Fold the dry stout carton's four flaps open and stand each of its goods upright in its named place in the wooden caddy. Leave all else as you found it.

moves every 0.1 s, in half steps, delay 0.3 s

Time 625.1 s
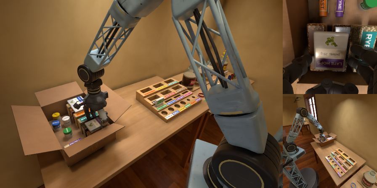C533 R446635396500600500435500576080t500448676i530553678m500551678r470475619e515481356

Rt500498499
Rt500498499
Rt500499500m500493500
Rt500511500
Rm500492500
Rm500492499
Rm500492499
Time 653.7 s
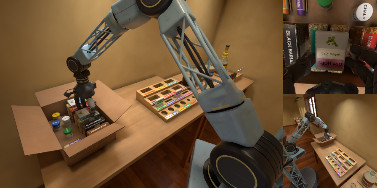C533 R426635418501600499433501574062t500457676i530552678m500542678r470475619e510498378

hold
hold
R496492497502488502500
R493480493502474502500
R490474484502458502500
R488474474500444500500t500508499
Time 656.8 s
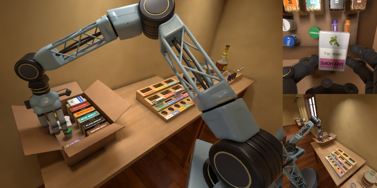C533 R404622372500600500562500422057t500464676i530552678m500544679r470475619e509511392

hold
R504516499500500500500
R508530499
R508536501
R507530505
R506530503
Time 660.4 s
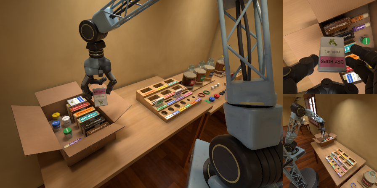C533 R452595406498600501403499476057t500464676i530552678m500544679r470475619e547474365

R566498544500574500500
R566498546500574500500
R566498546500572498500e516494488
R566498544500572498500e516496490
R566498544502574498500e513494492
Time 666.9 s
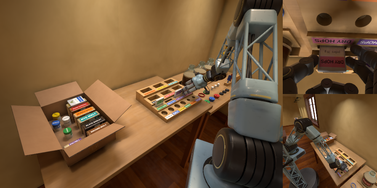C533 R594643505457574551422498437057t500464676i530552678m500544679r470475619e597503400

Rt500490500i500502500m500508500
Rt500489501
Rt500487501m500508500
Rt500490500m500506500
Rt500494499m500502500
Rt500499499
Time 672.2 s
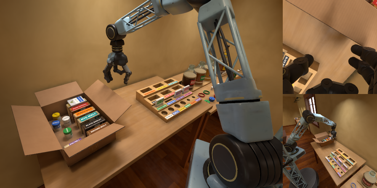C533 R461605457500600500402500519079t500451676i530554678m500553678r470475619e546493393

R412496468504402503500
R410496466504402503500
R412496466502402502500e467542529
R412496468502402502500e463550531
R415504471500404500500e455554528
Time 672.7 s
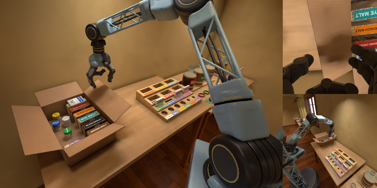C533 R437604448498600503424500434079t500451676i530554678m500553678r470475619e539502399

R418510469500406498500e446558522
R420520470500406498500e440562519
R423534472500406498500e437568517
R435556476500412498500e441570517
R448578480500422498500
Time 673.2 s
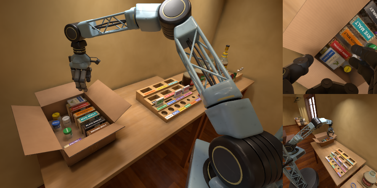C533 R417605440497600501495500400079t500451676i530554678m500553678r470475619e529514405

R469580489500444498500
R485562494502468500500
R496536497502486500500
R500514498
hold
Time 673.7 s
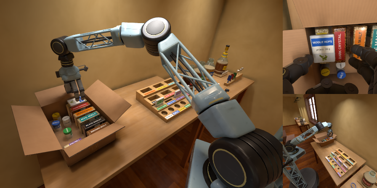C533 R403622435500600499558499419079t500451676i530554678m500553678r470475619e514532409

hold
R502498500
hold
R501500504500498500500
R509500524500496500500
R514500541500494500500
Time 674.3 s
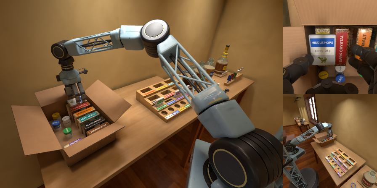C533 R403625435500600500561500421079t500451676i530554678m500553678r470475619e513534410

R517500547500494500500
R514500541500496500500e510514512
R509498524500498500500e509510509
hold
hold
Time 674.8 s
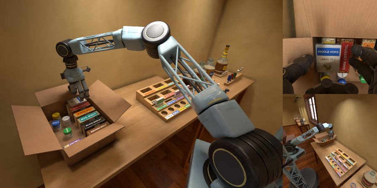C533 R406625444500600500565500424079t500451676i530554678m500553678r470475619e515536412

hold
R499502480498498498500
R498504459497498495500
R495504453495498495500
R496502461494500497500
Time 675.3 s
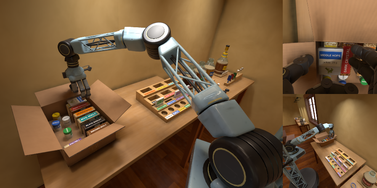C533 R407625444501600499566499424079t500451676i530554678m500553678r470475619e515537412

R499500478496500497500
hold
hold
hold
R500516500
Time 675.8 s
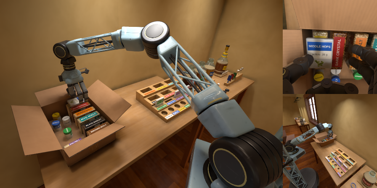C533 R406626435504600496566495425079t500451676i530554678m500553678r470475619e514535411

R498528500
R500530500
R500522498
R505512495
R507508491
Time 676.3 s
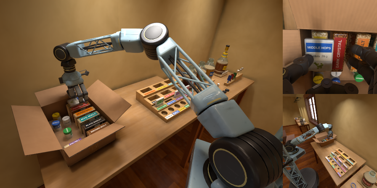C533 R406630436504600496566495425079t500451676i530554678m500553678r470475619e513537412

R515506484t500502499e515500506
R519506479t500505499
R522506477t500508499
R520504477t500510500
R520504475t500511501
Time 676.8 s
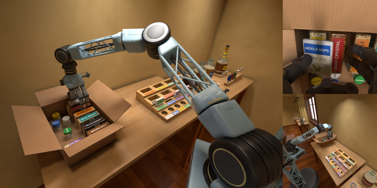C533 R408631433502600497566496425081t500449675i530554678m500553678r470475619e516536413

R522504477t500510501
R514494486t500506502
R504482499t500499502
R496482528502500502500t500493501
R494490552505500507500t500493499
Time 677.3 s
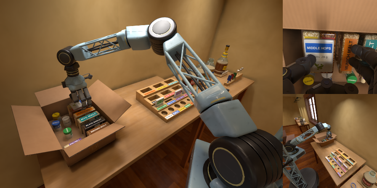C533 R412631428502600498566497425072t500458676i530554678m500553678r470475619e520532413

R498498542505500505500
hold
hold
hold
R500498502500516500500
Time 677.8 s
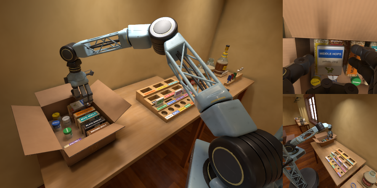C533 R412628436500600500566500425078t500452676i530554678m500553678r470475619e521531413

R500492500500534500500e499492496
R500486498500552500500e499484492
R502484500500564500500e496476485
R500484500500578500500e493472481
R500484498500586500500e491472478
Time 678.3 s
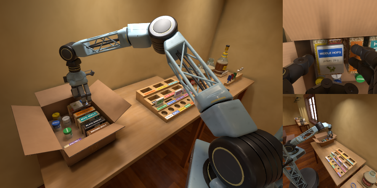C533 R412627436500600500553500415078t500452676i530554678m500553678r470475619e521530412

R500486500500590498500e489474478
R502488500502592498500e487472476
R500494500502592500500
R502496498500590500500
R502498500500590500500
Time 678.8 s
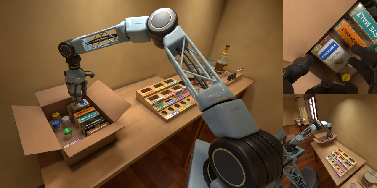C533 R412623436500600500480500402078t500452676i530554678m500553678r470475619e519523407

R502500500500590500500
R502502498500592500500e487482480
R502502500500592500500
R502506500500590498500
R502506498502590498500
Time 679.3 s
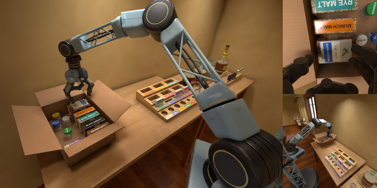C533 R412623435500600500413500450078t500452676i530554678m500553678r470475619e516516400

R500506498502590500500e485484478
R502506498500590500500
R504506501500582500500
R500504498500570500500
R500502498502552500500
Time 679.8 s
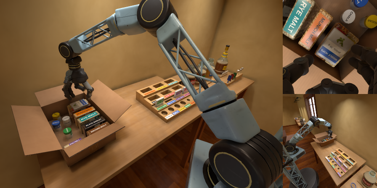C533 R412624435500600500405500532078t500452676i530554678m500553678r470475619e511512394

R500502502502534500500
R500500500500518500500
hold
hold
hold
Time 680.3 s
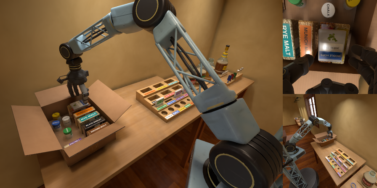C533 R413625435500600500433500575078t500452676i530554678m500553678r470475619e507509389

R500516500
R500532500e496516514
R500540500500498500500
R500534502
R502528500
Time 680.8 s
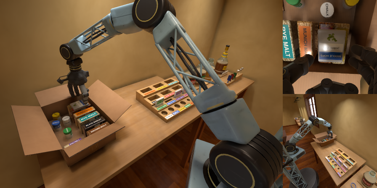C533 R413627435500600500434500575078t500452676i530554678m500553678r470475619e507510389

R500524500
R500514500
hold
R500508500t500499500
hold
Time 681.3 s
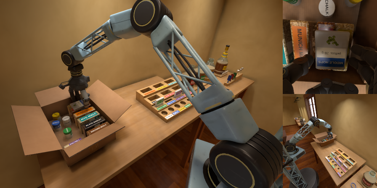C533 R413634435500600500433500574078t500452676i530554678m500553678r470475619e506513392

Rt500499501
R500502500
R500498500
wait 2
Rm500493500
Rt500511500
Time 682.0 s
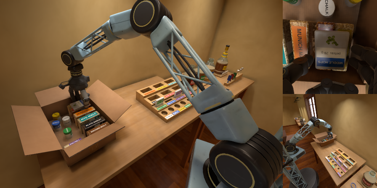C533 R412634436500600499433501574079t500451676i530554678m500553678r470475619e506514392

Rt500512499m500493500
R500500500m500494500
Rm500494500
Rm500493500
hold
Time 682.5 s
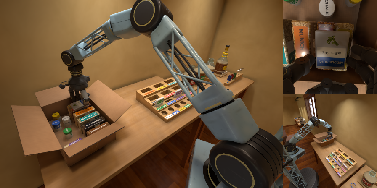C533 R413634435500600500433500574068t500457676i530554678m500547678r470475619e506513392

hold
hold
hold
R500498498
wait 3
Rt500509500m500492499
hold
hold
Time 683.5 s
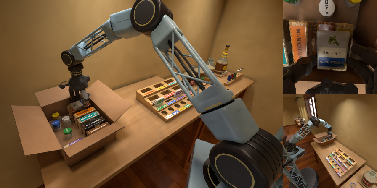C533 R413634435500600500433500574064t500460676i530554678m500546678r470475619e506513391

Rm500491499
hold
Rt500505499
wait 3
R499488496500488500500
R498476488500474500500
R498470475500458500500
R495474465500444500500
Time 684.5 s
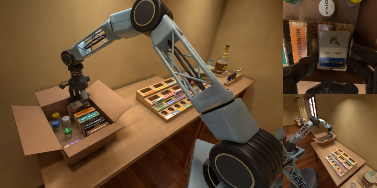C533 R413634435500600500432500574060t500463677i530554678m500546678r470475619e506513391

R492480456498434500500e516492504
R491484452498430500500e515496506
R491488450500428500500e512496504
R492490448500426500500e510496503
R492492446498426500500e509498505
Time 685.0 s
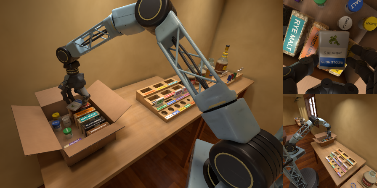C533 R411627427500600500406500534059t500463677i530554678m500546678r470475619e509510391

R492492448498426500500e507502507
R492494448498426500500e507504507
R490494448500428500500e505504507
R490496448500428500500
R490496446498426500500
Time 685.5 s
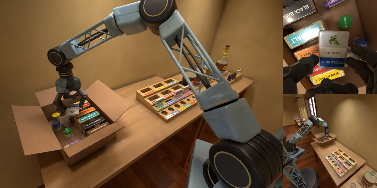C533 R409625412500600500408500460059t500463677i530554678m500546678r470475619e513509392

R492496446498426500500
R492496448498428500500
R492496448500428500500e500512510
R492498446500426500500e500516512
R492496448498426500500
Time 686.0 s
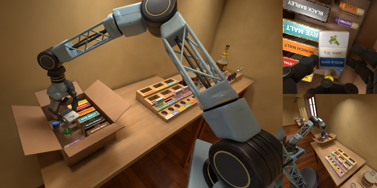C533 R406624399500600500448500415059t500463677i530554678m500546678r470475619e513510393

R492496446498426500500
R490496446498426500500
R490496446498428500500e493518509
R491496452500434502500e492518511
R494498459500442502500e493516509
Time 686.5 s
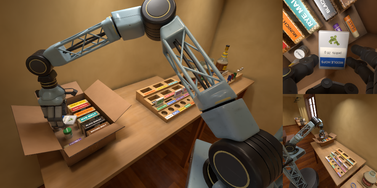C533 R404623385500600500514500401059t500463677i530554678m500546678r470475619e512513396

R495498469500456500500
R495500479498470500500
R498498490498486500500
hold
R500498500500500500500
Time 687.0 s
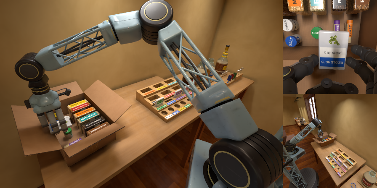C533 R402622373500600500564500423059t500463677i530554678m500546678r470475619e509518398

R500500500
R502502500
R505516497
R509530495
R510534500
R508530503
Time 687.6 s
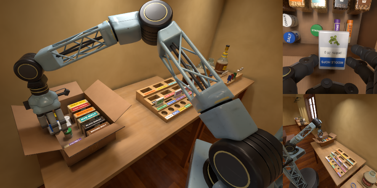C533 R402623373500600500565500424059t500463677i530554678m500546678r470475619e509518398

R504528503
R502528502
R504512503
R506490503e510498503
R506470503e514490502
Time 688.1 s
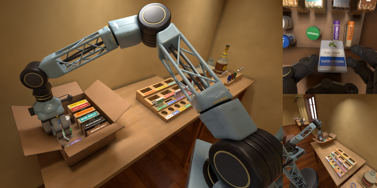C533 R404631373500600500565500424059t500464677i530554678m500545678r470475619e509520399

R505466505
R504476503
hold
hold
hold
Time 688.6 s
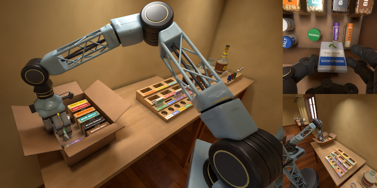C533 R405626374500600500565500424059t500464677i530554678m500545678r470475619e511518399

R500476500500502500500
R500448500500508500500
R505414505500518500500
R513394510500530500500e538446477
R529382523500546502500e555434474
R548388532500560500500e570424468
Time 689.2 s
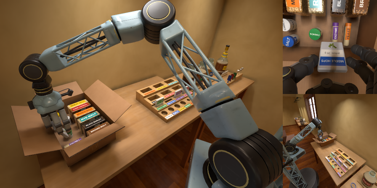C533 R406619374500600499562500422059t500464677i530554678m500545678r470475619e514513397

R564408542500568500500e576424465
R573434550500572498500e578432465
R580458557498576498500
R584476559498576498500
R586490560500574498500
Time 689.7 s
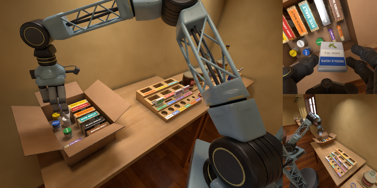C533 R415593380498600500523500403059t500464677i530554678m500545678r470475619e528497390

R588498560500574498500
R590502562500574498500e556462462
R590502562500574498500e552468463
R590502562500574498500
R590502560500574498500
